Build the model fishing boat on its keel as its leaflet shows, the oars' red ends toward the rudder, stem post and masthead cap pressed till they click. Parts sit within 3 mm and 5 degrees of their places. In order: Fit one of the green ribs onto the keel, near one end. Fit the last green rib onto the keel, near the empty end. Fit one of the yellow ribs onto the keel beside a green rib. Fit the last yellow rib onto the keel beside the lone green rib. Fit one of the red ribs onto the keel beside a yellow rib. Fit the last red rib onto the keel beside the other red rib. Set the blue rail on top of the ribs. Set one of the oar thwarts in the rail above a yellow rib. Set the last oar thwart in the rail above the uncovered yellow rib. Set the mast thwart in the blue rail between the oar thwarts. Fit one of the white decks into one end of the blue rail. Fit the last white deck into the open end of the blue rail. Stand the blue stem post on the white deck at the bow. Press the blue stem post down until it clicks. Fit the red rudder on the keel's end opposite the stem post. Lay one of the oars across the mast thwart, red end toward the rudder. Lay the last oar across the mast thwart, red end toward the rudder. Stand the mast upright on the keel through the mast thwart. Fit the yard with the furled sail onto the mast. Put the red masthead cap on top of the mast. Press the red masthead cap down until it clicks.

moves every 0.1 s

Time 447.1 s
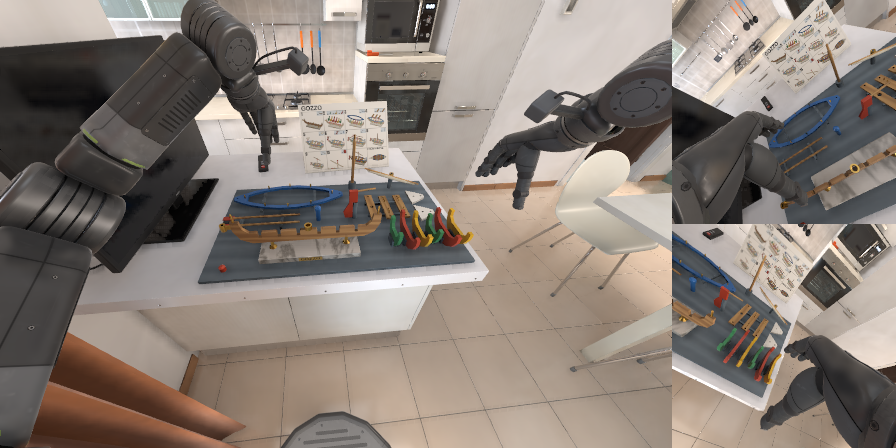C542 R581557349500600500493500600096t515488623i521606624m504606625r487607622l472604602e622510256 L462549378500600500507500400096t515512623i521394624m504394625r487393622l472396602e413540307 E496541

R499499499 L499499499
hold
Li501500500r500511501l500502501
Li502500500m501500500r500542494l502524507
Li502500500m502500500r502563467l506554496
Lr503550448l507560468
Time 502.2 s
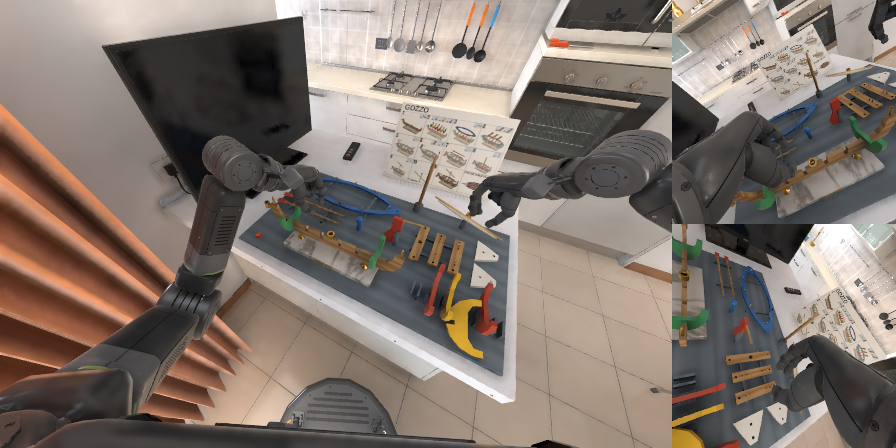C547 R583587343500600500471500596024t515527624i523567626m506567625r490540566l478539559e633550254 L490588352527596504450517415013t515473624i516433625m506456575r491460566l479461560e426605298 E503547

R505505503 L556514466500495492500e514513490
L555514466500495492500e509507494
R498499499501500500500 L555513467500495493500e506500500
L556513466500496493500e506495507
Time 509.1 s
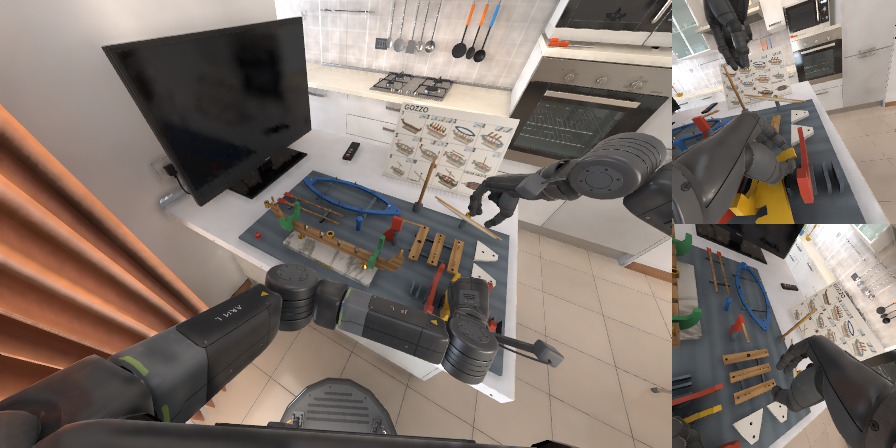C547 R584588343500600500474500597024t515527624i523567626m506567625r490540566l478539559e633550255 L582624308550584520478534409004t515468624i516442626m507455563r490458556l478459551e476594300 E503547

L495483493e500503497
L496481494e502499500
L496477495e504494503
L497475496e505492504
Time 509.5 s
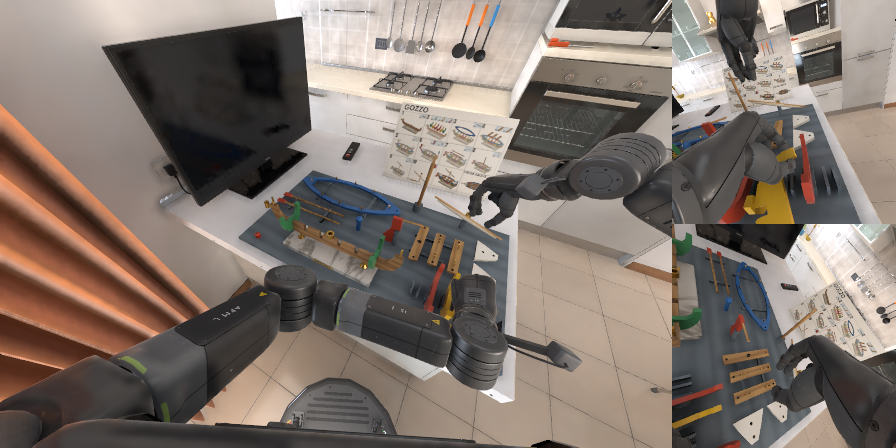C547 R584588343500600500474500597024t515527624i523567626m506567625r490540566l478539559e633550255 L581616306550584520478534409004t515468624i516442626m507455563r490458556l478459551e476594300 E503547

L498473497e506489504
L498473497e507484507
L498473497e507482508
L498477498e506482508
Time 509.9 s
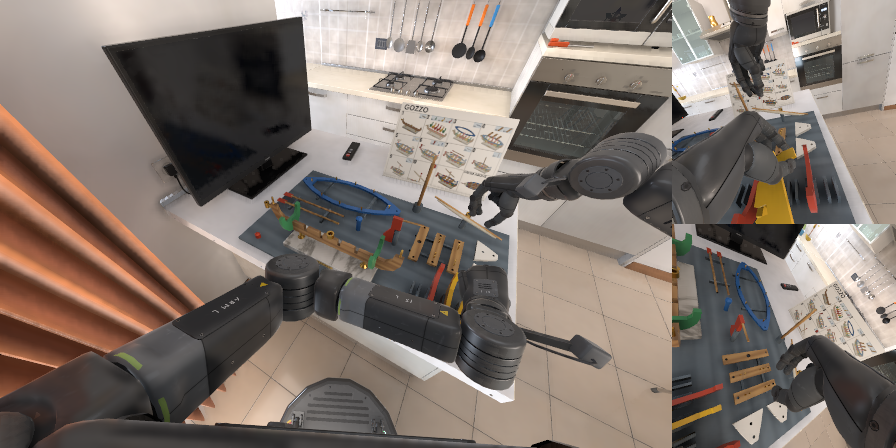C547 R584588343500600500474500597024t515527624i523567626m506567625r490540566l478539559e633550255 L580606305550584520478534409004t515468624i516442626m507455563r490458556l478459551e478589303 E503547

L498481498e505486505
L499488499
L499495499
hold
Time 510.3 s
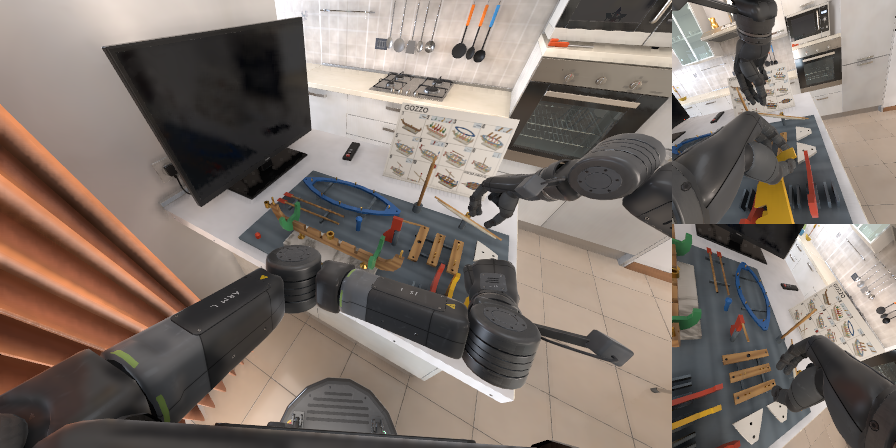C547 R584588343500600500474500597024t515527624i523567626m506567625r490540566l478539559e633551255 L580601305550584520478534409004t515468624i516442626m507455563r490458556l478459551e479585304 E503547

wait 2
L494492504502500500500
L487485509505499499500
L477480519509498498500
L467478527512498498500e473489519
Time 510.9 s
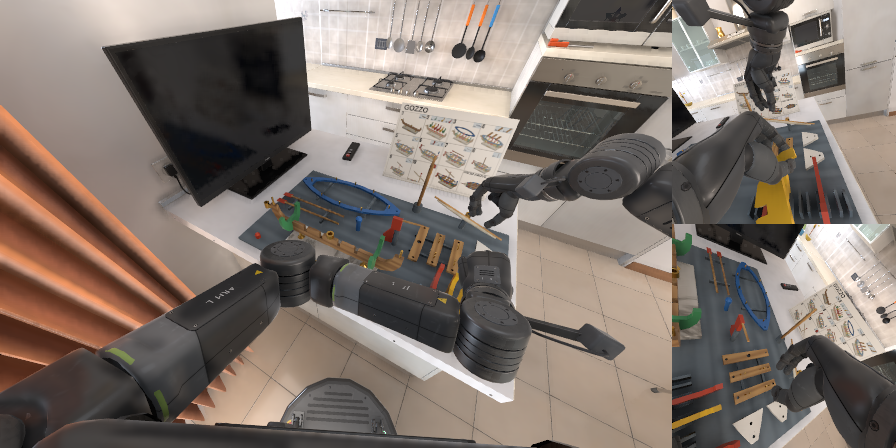C547 R584588343500600500474500597024t515527624i523567626m506567625r490540566l478539559e632551255 L576596309551582526480540411004t515468624i516442626m507455563r490458556l478459551e475584307 E503547

L458475536516497497500e462485523
L453473541519496497500e455484523
L452472543520496497500e451483520
L452472543520496497500e451484515
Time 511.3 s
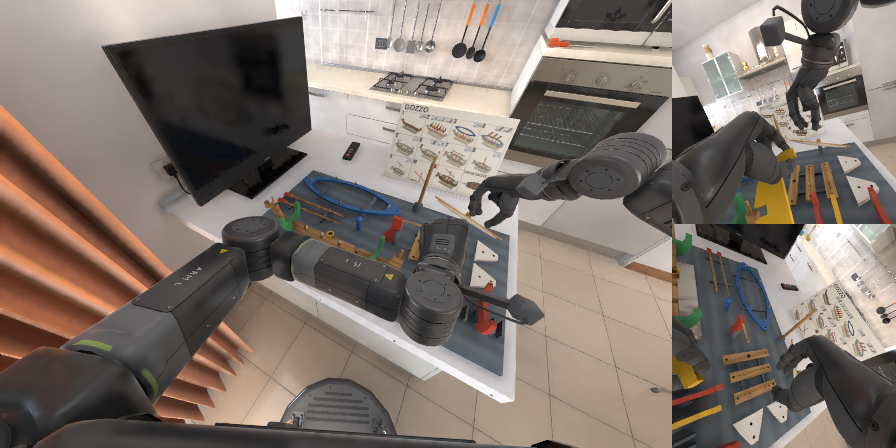C547 R584588343500600500474500597024t515527624i523567626m506567625r490540566l478539559e633550255 L559585326552571547486562423004t515468624i516442626m507455563r490458556l478459551e458577316 E503547

L452471543520496496500e448483512
L452472543520496496500t502490497r500499499l500499499e447485507
L452472542520496497500e448484503
L452472542520496497500e450485499
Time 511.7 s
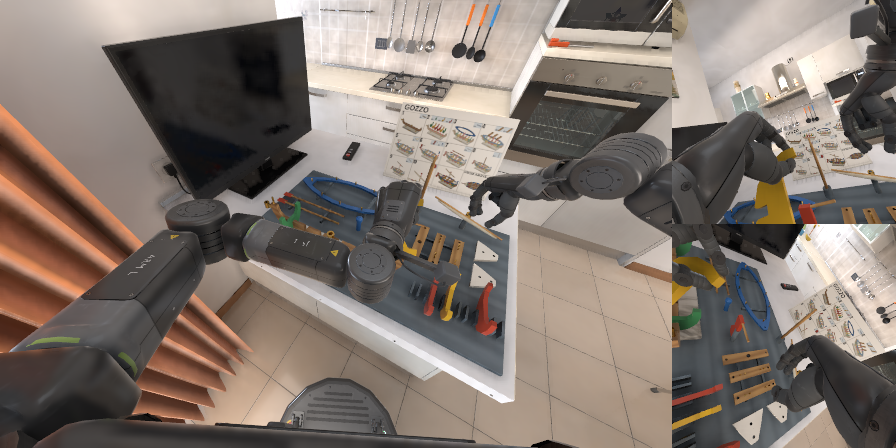C547 R584588343500600500474500597024t515527624i523567626m506567625r490540566l478539559e633550255 L540574345552552568493582442004t516467624i516442626m507455563r490457556l478458551e436571320 E503547

L456475538518497497500e456488496
L463480533515498497500e464490495
L474488523510498498500
L484497513507498499500
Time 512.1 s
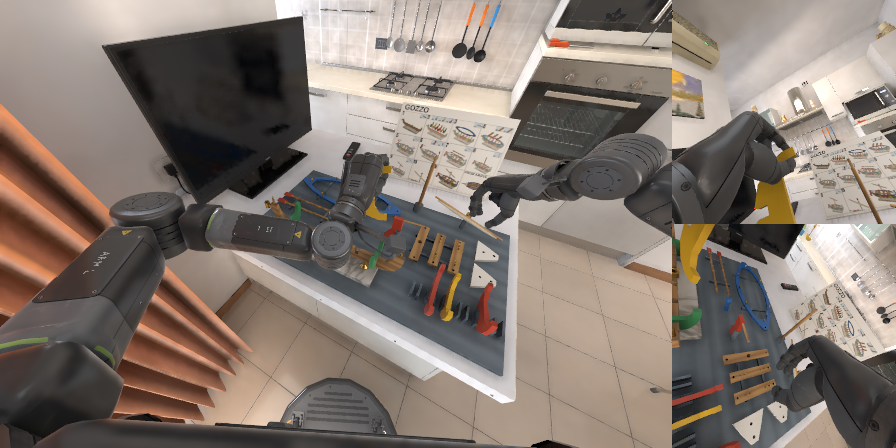C547 R584588343500600500474500597024t515527624i523567626m506567625r490540566l478539559e633550255 L525565359551535579498592461004t516467624i516442626m507455563r490457555l478458550e421566318 E503547

L493500505
hold
Lt500491497
hold
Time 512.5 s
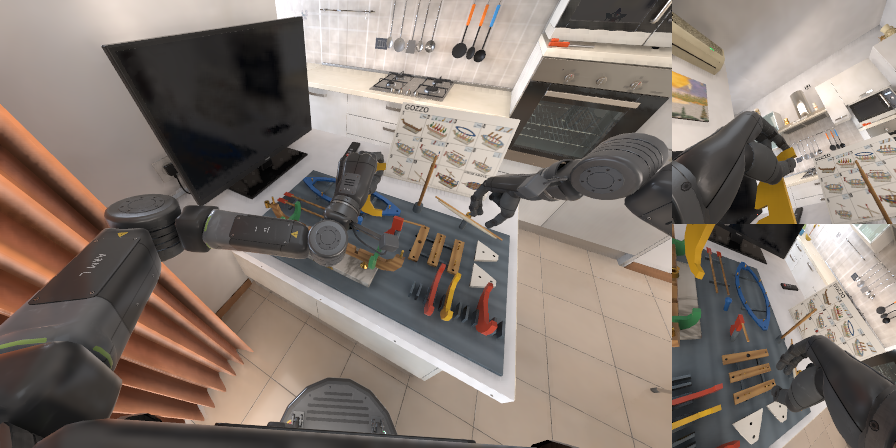C547 R584588343500600500474500597024t515527624i523567626m506567625r490540566l478539559e633550255 L523565361550532580499593464004t516467624i516442626m507455563r490457555l478458550e419567317 E503547

hold
hold
hold
L498499498
hold
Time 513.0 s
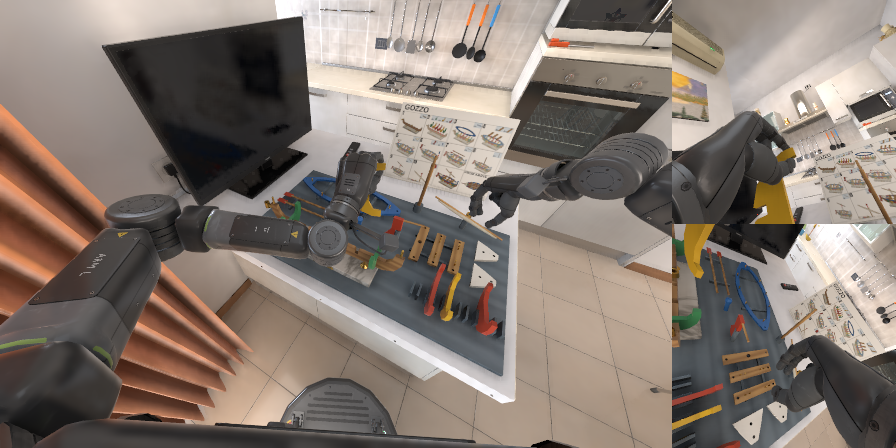C547 R584588343500600500474500597024t515527624i523567626m506567625r490540566l478539559e633550255 L523565361550532580499593463004t516467624i516442626m507455563r490457555l478458550e419567317 E503547

hold
hold
R494494500499502503500t500504500i500496500m500496500
R489490501498504507500i500497499m500498499r500500499
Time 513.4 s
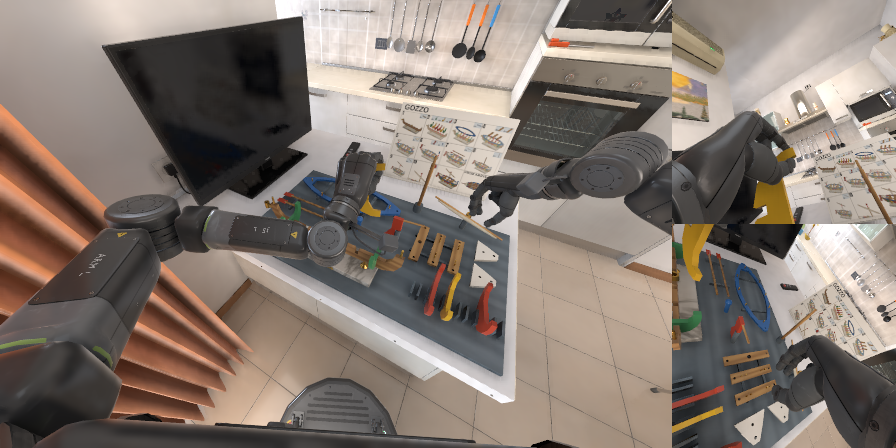C547 R583587344497600499476500597021t515529624i523565626m506565625r490540566l478539559e633550255 L523565360550532580499593463004t516467624i516442626m507455563r490457555l478458550e419567317 E503547

R480490504496507513500t500501500i500498500m500499500r500501500e498498509
R473493506494510518500t500501500i500499500m500499500r500501500e496499513
R466495507492514523500t500504499i500497500m500497500r500500499l501500499e495501515
R462495507491515527500t500499500i500499500m500501500r500499500l501500500e496504512
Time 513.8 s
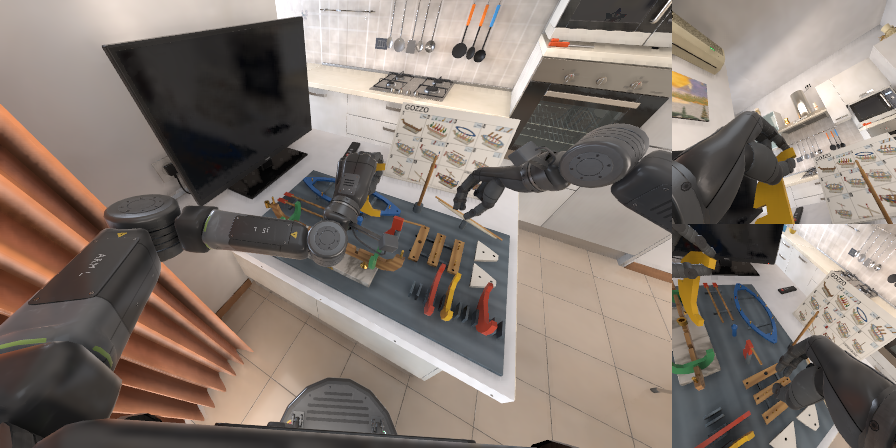C547 R571584346470595493491504599015t515532624i523562625m506563625r490540565l479539559e632550260 L523565360550532580499593463004t516467624i516442626m507455563r490457555l478458550e419567317 E503547

R461495507491516528500t500504499i500498499m500499499e496505511
R461495507491516528500t500499500i500501500m500499500r500500501l500500501
R460496507491516527500t500502500i500499500r500501500
R460496507492516528500t501505499i500497500m500497500r500500497l500500498
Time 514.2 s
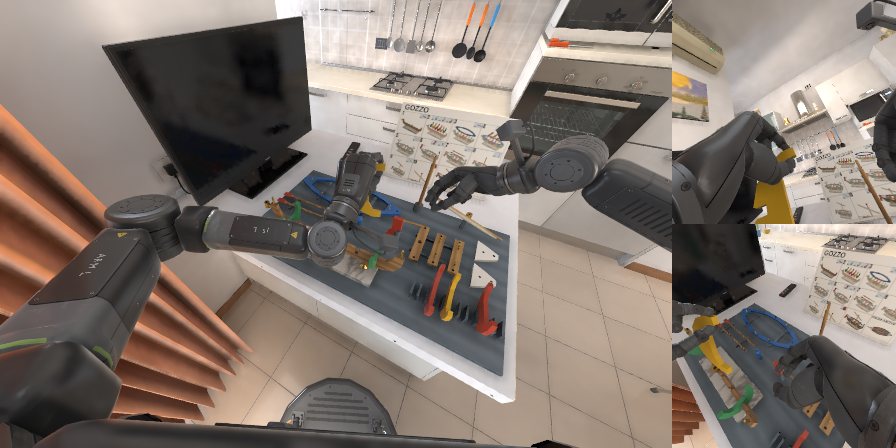C547 R554582350434575493509517598014t515533624i523561625m506562625r490540566l479539559e630553265 L523565360550532580499593463004t516467624i516442626m507455563r490457555l478458550e419567317 E503547

R459496506492516528500t501506499i500496499m500497499r500500497
R460497506491516527500t500497501i500502501m500501501r500500501l500500501
R463497505492514524500i500503501m500502501r500500502l500500502
R468497504493512521500
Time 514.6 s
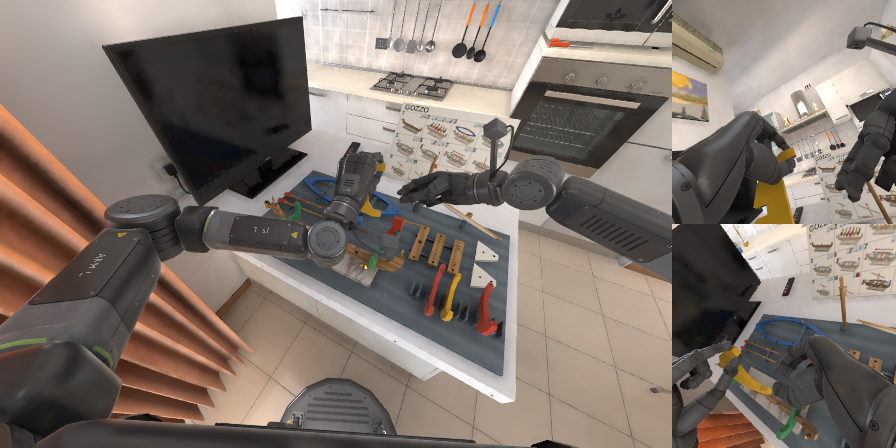C547 R538580353411546503520533592015t515532624i523562626m506562625r490540566l479539559e627557269 L523565360550532580499593463004t516467624i516442626m507455563r490457555l478458550e419567317 E503547

R473499502496509515500
R477501502497506509500e494504511
R478504501499502504500
R480505500500501502500
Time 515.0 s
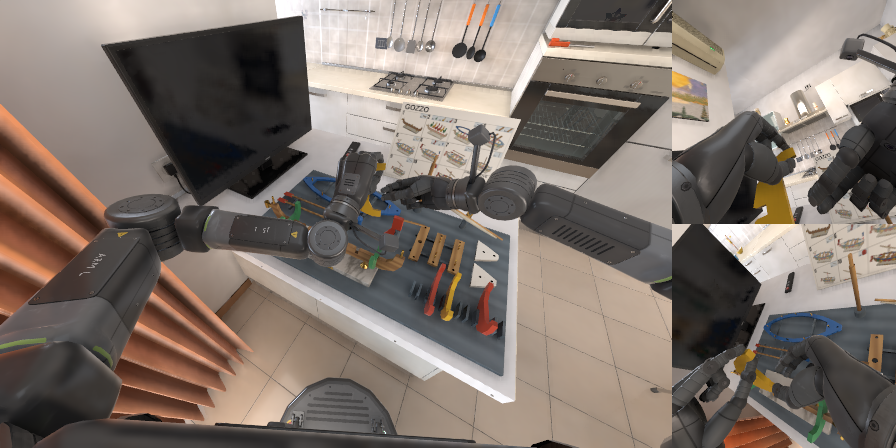C547 R528580354407535507522539590016t515531624i523562626m506562625r490540566l479539560e625560274 L523565360550532580499593463004t516467624i516442626m507455563r490457555l478458550e419567317 E503547

R486504499
R494501499
hold
hold
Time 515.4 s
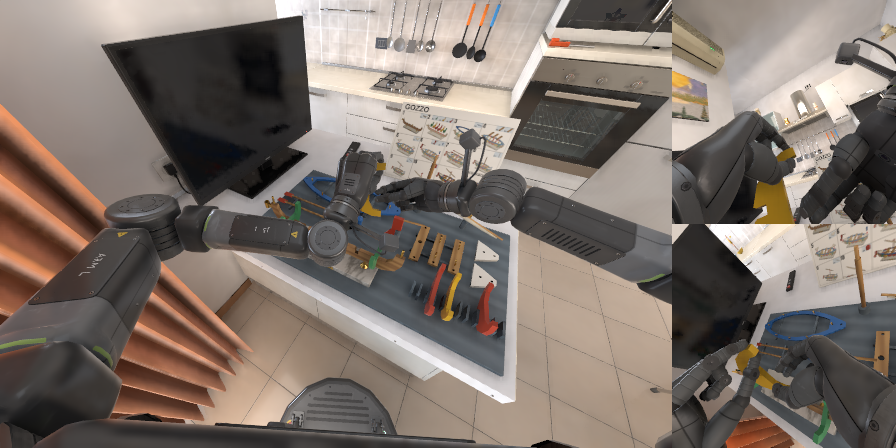C547 R526581354407535508522539589016t515531624i523562626m506562625r490540566l479539560e624561276 L523565360550532580499593463004t516467624i516442626m507455563r490457555l478458550e420567317 E503547

hold
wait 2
R494501500
R490503501501499499500
R487504501
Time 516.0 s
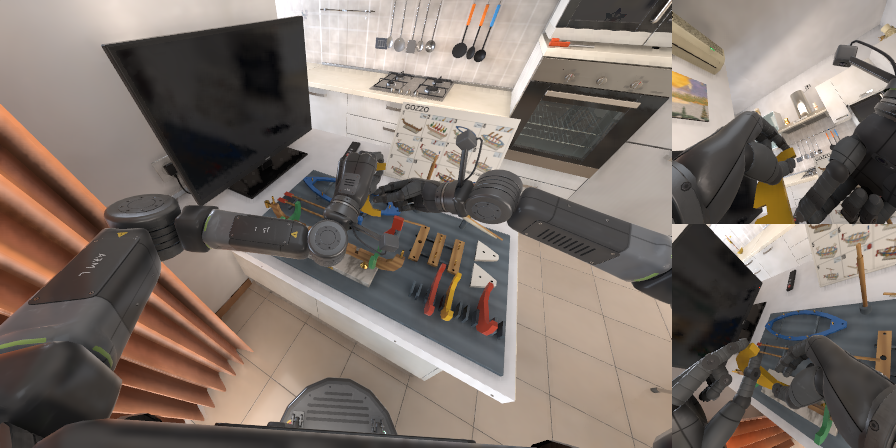C547 R524582355407535508522538590016t515531624i523562626m506562625r490540566l479539560e623562277 L523565360550532580499593463004t516467624i516442626m507455563r490457555l478458550e419567317 E503547

R486504500
R487503499
R489502499
R493501499
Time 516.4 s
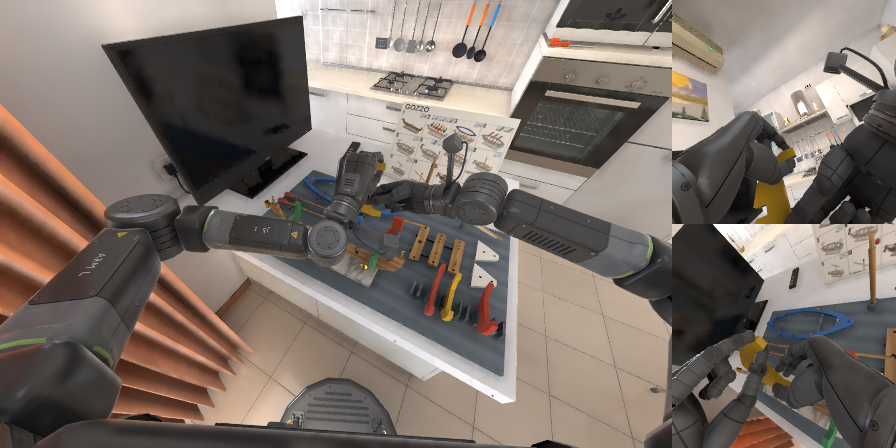C547 R520584355407536507522538590016t515531624i523562626m506562625r490540566l479539560e620564280 L523565360550532580499593463004t516467624i516442626m507455563r490457555l478458550e420567317 E503547

hold
hold
Rt500503500i500496500m500497500
Rt500505500i500494500m500495500
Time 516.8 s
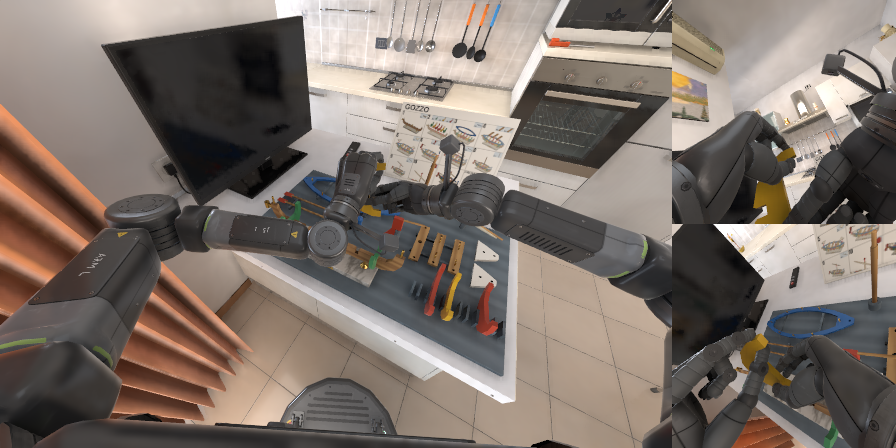C547 R519584355407536507522538590013t515533624i523560626m506561625r490540566l479539560e620564280 L523565360550532580499593463004t516467624i516442626m507455563r490457555l478458550e420567317 E503547

Rt500505500i500494500m500495500
Rt500505500i500494500m500495500
Rt499500500i500499500m500495500
Rt500504499i500497499m500498499
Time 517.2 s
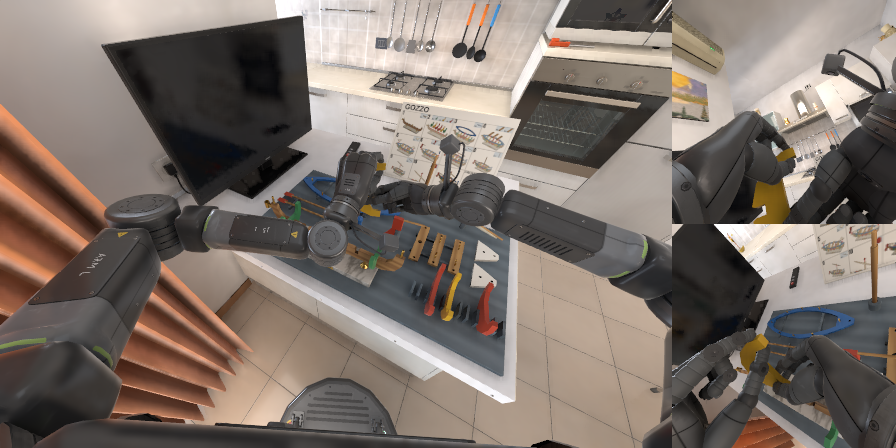C547 R519584355407536507522538590008t515533625i524556626m507556626r490540566l479539560e620564280 L523565360550532580499593463004t515467624i516442626m507455563r490457555l478458550e420567317 E503547

Rt501509497i499495498m500498498r500500498l500500498
Rt501512496m499498498r500500497l501500497
Ri499494498m499496498
Rr500500497l501501497
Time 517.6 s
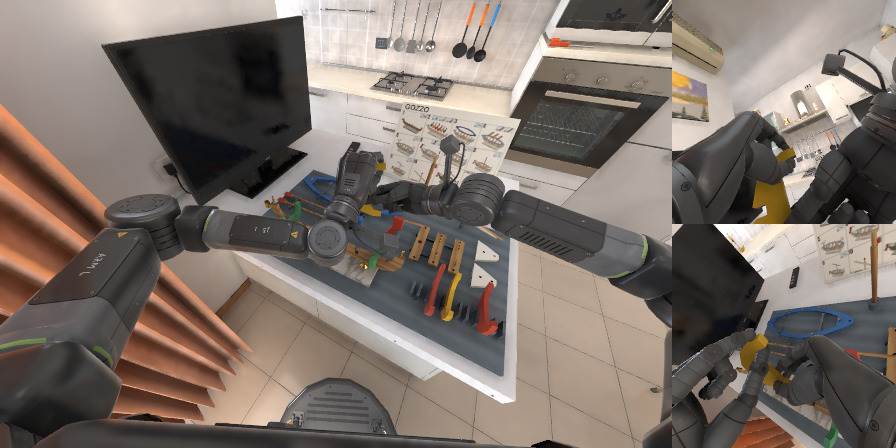C547 R519584355407536507522538590006t515536624i524556626m506557625r490540563l479539557e620564280 L523565360550532580499593463004t516467624i516442626m507455563r490457555l478458550e420567317 E503547

Rt501510497m500495498r500500497
Ri498493498r500500497l500500498
Rr500500497l500500498
hold
Rr500501498l500501498 Lt501496499i501504499
Lt501500500i500501500
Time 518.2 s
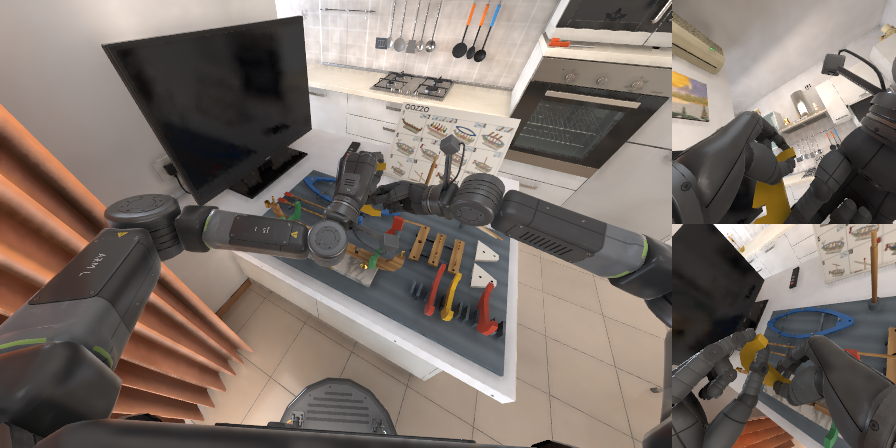C547 R519584355407536507522538590006t515535624i524555626m506556625r491540558l479540553e620564280 L523565360550532580499593463004t516467624i516441626m507455563r490457555l478458550e420567317 E503547

Lt500501500i500499500
Rr499501498l500501499 Lt500501500i500498500
Lt500502500i500498500
Lt500503500i500497500
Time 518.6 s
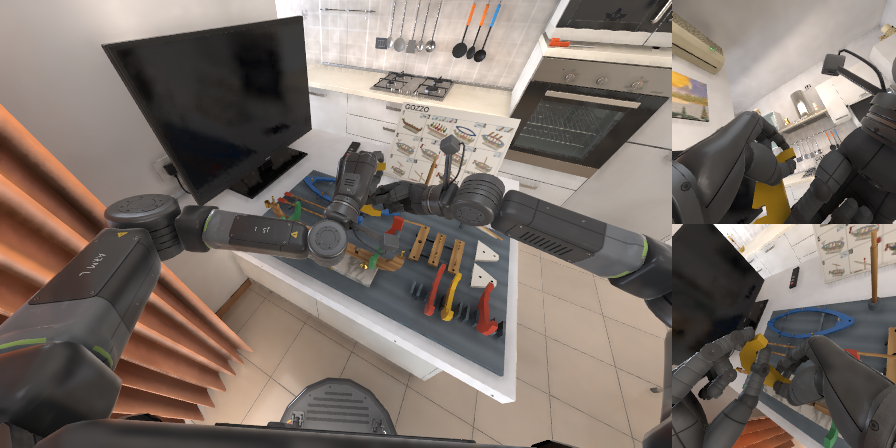C547 R519584355407536507522538590006t515535624i524555626m506556625r490541556l478542552e620564280 L523565360550532580499593463007t516470624i516439626m507455563r490457555l478458550e420567317 E503547

Rr500502499l500500499 Lt500507500i499492500m500502503r500502504l501502503
Lt499504500m500501503l500501503
Lm500501507r500502507l501502505
Lm500500505l500501503
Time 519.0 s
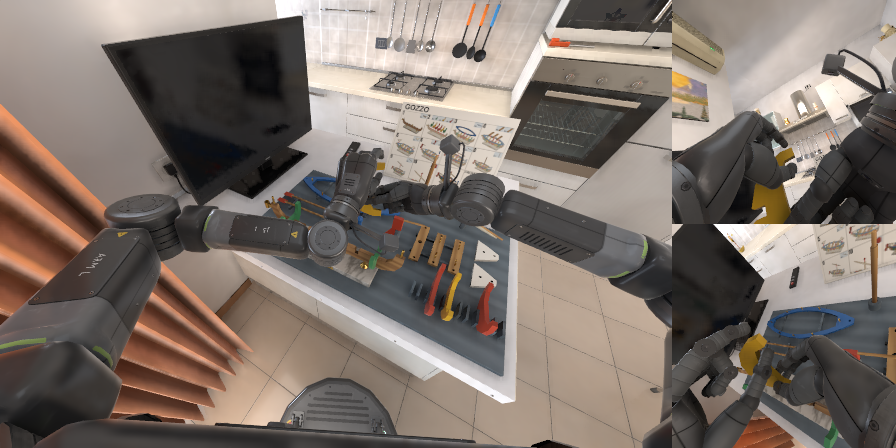C547 R519584355407536507522538590006t515535624i524555626m506556625r490543556l478542551e620564280 L523565360550532580499593463016t515475624i515432626m507456567r490459560l478460554e420567317 E503547

Lr500500504l501502503
Li500500499m500500502r500500502l501501503
L498498497m500500502r500500502
L495497493m500500502r500500502
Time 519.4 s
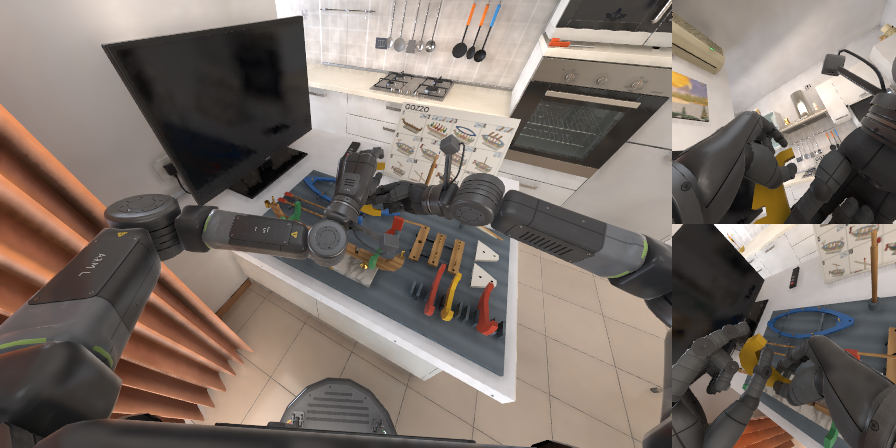C547 R519584355407536507522538590006t515535624i524555626m506556625r490543556l478542551e620564280 L523565360550532580499593463016t515475624i515431625m507456571r490460565l479462558e419567317 E503547

L492495489m500500502l500500501
L491494486m500500502
L491494485m500500502
L492495487l500499501e494498498
